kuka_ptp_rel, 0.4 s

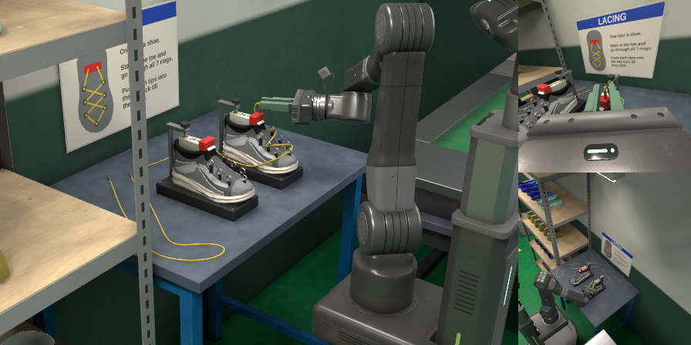R joints 46 12 106 98 74 -119, 477 -119 185, 90 43 -2, 43 -90 0, 16. Torso joints 302. Base. Camera -530 1361 859, 51 -74 -44, -82 -58 3

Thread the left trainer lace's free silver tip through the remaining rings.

PTP_REL {A1 3.24, A2 -4.78, A3 -1.89, A4 -4.03, A5 1.91, A6 8.73}
